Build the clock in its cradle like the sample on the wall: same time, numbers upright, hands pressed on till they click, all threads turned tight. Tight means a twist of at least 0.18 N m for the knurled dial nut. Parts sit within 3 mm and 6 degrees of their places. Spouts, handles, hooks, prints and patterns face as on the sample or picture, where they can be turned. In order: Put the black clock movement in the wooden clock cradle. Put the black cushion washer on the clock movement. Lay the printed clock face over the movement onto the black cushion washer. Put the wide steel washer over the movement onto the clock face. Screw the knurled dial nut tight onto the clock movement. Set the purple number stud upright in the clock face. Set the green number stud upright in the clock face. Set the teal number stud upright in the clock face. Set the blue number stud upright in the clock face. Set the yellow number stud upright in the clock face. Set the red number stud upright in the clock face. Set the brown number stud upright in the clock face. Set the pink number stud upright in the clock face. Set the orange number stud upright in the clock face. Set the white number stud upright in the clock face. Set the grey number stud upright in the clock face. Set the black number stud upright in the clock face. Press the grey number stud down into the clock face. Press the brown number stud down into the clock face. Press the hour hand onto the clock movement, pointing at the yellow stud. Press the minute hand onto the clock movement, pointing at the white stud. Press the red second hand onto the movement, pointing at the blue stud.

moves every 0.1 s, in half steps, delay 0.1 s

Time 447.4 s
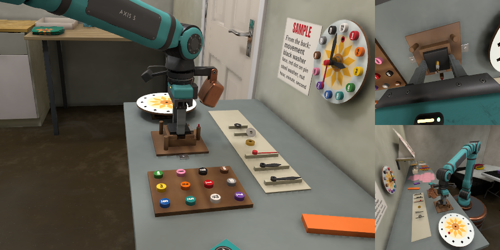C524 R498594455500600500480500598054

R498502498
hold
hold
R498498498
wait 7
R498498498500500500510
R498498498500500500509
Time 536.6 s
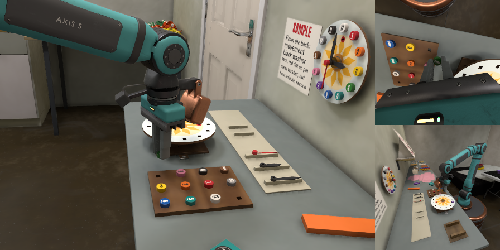C524 R490591417500600500455500589019

R507474566501612498500
R506478566500612500500
R507480563502608500500
R506488556502596500500
R506494548502582500500
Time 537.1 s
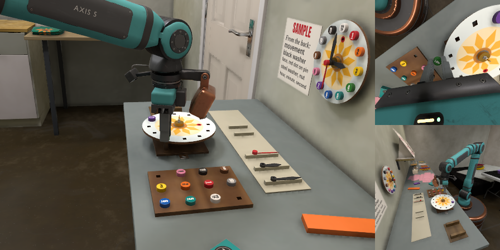C524 R491587429500600500524500597019

R503504537500562500500
R502508525500542500500
R500508513500524500500
hold
hold
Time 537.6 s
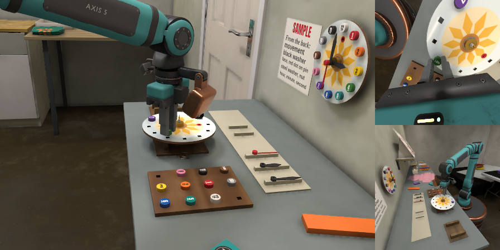C524 R492588435500600500555500583019

hold
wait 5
R499500498
R499502498501500502500
R499504498
R499506498
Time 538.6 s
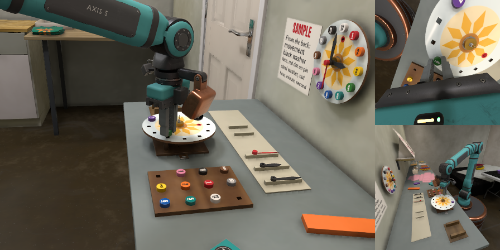C524 R492588435500600500556500583019

R499508498
R500512500
R501514502
R502518503
R502520503
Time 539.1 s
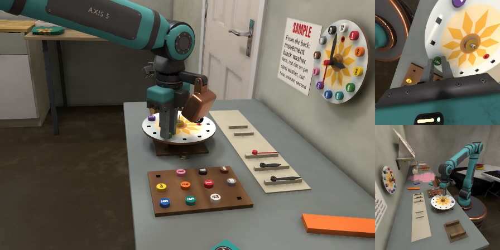C524 R492590435500600500556500583019

R501520504
R499516503
R498510501
R497502499
R496498498
R496494498
hold
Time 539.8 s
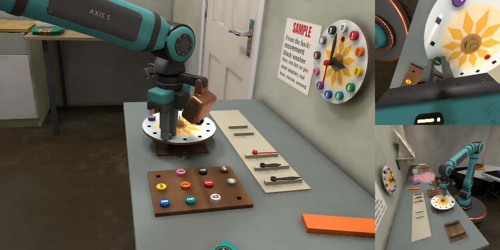C524 R492590435500600501556500583019

hold
hold
hold
R499496498501500502511
hold
hold
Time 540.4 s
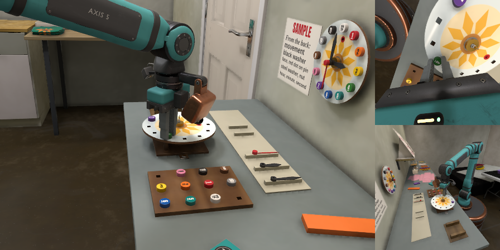C524 R492590435499600501556500583030

R499498498
R499492496
R500480493
R506472469
R517472436
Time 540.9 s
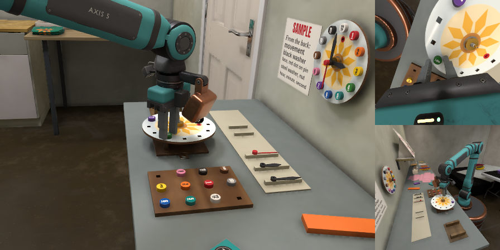C524 R492588434499600501556500583030

R527482397499500498500
R535498370
R540512355
R541524347499498498500
R541530347
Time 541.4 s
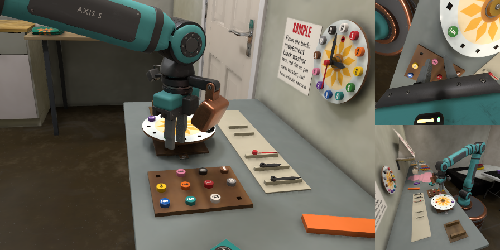C524 R499588413499600501556500583030

R539534351
R535536366
R530536386
R521534416
R512526446
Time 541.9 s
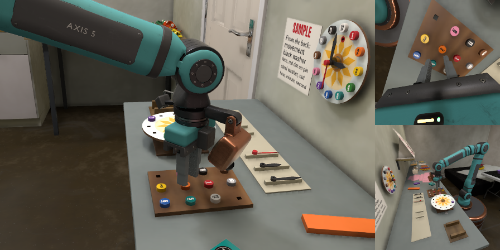C524 R505594389499600501555499583030

R506518470
hold
hold
hold
hold
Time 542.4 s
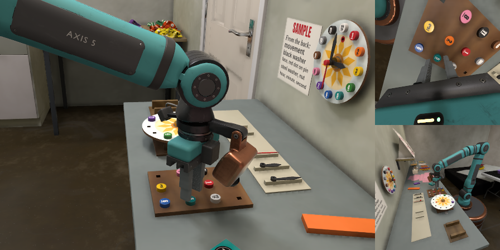C524 R506597385500600501555500583030

R498500501
R498508501
R497516499
R497524499
R497524499
R500518500
R500510500500500500481
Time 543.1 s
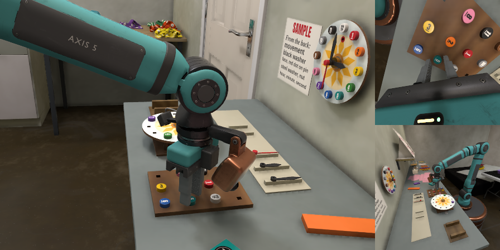C524 R506600385500600500555500583030

hold
R497500499
hold
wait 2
R497488499
R497472502
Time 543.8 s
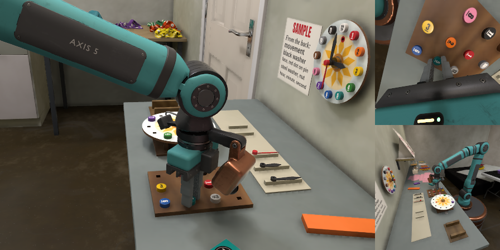C524 R506601385500600500555500583019

R490450521
R481434544
R467434580
R454444607
R445458630
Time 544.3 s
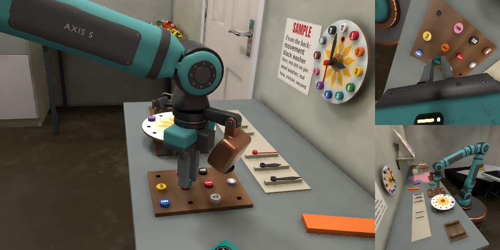C524 R503592394500600500555500583019

R440468641
R438474645503502501500
R439478646
R438482645
R440486641
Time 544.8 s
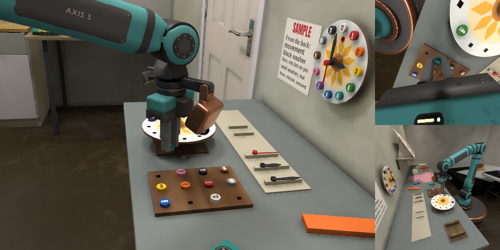C524 R492587420500600500556500583019

R445494626
R454502608
R466508578
R477514552501502502500
R487512528
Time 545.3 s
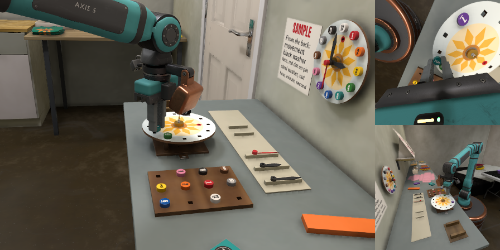C524 R484587439500600500556500583019

hold
hold
hold
R497498499
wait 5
R499500498501500502500
R499506498
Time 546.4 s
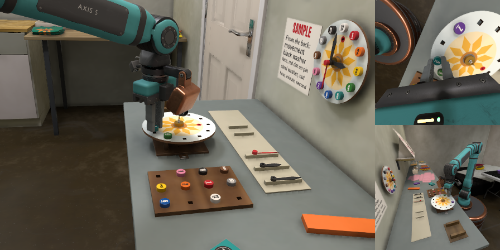C524 R483588441499600500557500582019

R499510498504498502500
R501514502
R502516503
R503518505500500500500
R503520505
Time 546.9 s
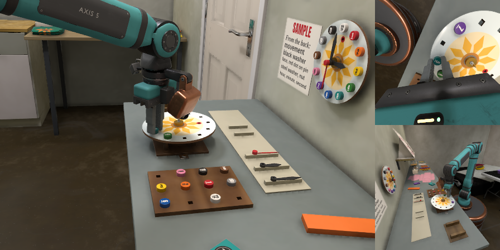C524 R484590441498600502556500583019

R503520505
R502516503
R500508500
R499502498
R498496497
R498494497
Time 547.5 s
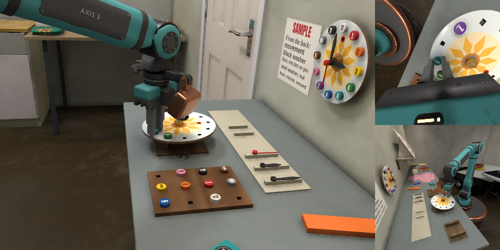C524 R484591441498600501556500583019

hold
hold
hold
hold
hold
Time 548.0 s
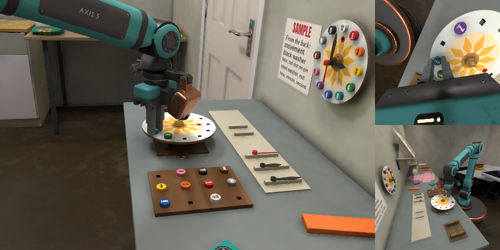C524 R484590441498600501556500583019

R497498499500500500511
hold
hold
hold
R499492496
R499482491
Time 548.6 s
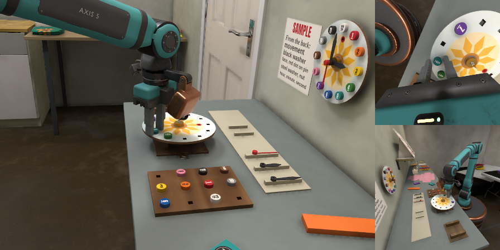C524 R483590441498600501556500583030

R504474471
R510472440
R515482405
R519494376499500498500
R523508359
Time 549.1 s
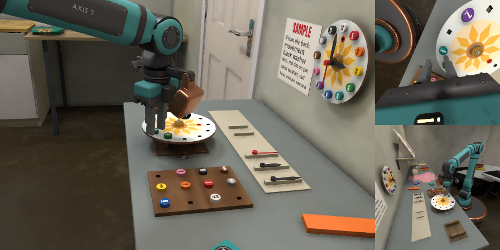C524 R485587430498600502556500583030

R524516351498498497500
R525522348
R525524348
R523526352
R522530357
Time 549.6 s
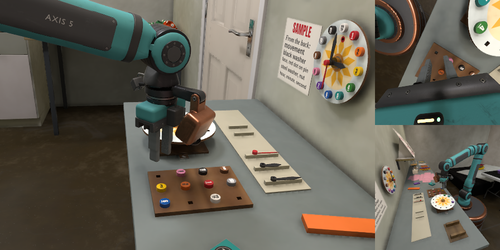C524 R490590403499600502556499583030

R519530374
R515530396
R511526423496498498500
R506522451
R503514472
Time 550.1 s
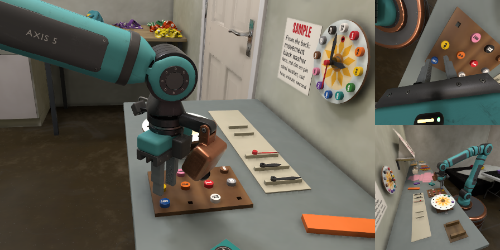C524 R493596384499600501555500583030

R501508487499500498500
hold
hold
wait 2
R497504499
R497512499
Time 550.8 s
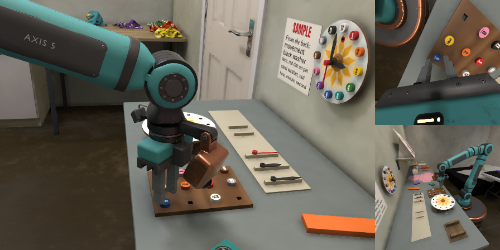C524 R494597383500600500555500583030

R497520499
R497524499
R497522499
R497516499
R497508499500500500481
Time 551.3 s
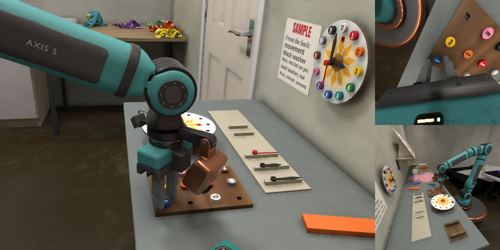C524 R494601383500600500555500583030

hold
hold
hold
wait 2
R500486500
R498472504
